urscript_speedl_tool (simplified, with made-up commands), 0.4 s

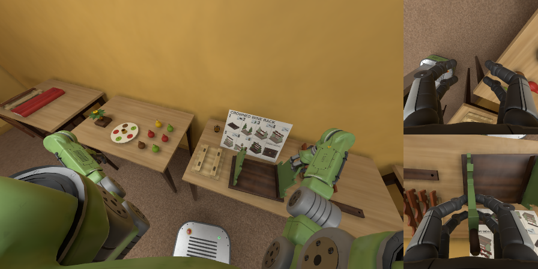R 506 668 304, -4 100 1, -97 -5 25, 8, tips 18 -11 145, 18 14 146, -18 13 146, -18 -11 146. L -563 696 311, 0 100 0, -15 0 99, 51, tips 18 33 147, 18 -34 147, -18 -34 147, -18 34 147. Base. Camera 912, 0 79 62, 100 0 0

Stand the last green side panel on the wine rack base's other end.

right: speedl(in_tool([0.000, 0.001, -0.019, 0.00, 0.00, 0.00]), a=5)
right: rq_move(211)
right: set_thumb([0.000, -0.030, 0.004])
right: set_index([0.000, 0.025, 0.002])
right: set_middle([0.000, 0.025, 0.002])
right: set_ring([0.000, -0.031, 0.004])
left: speedl(in_tool([-0.001, 0.001, 0.000, 0.00, 0.00, 0.00]), a=5)
left: rq_move(151)
left: set_thumb([0.000, 0.000, 0.000])
left: set_index([0.000, 0.000, 0.000])
left: set_middle([0.000, 0.000, 0.000])
left: set_ring([0.000, 0.000, 0.000])
set_base([0.000, 0.000, 0.000])
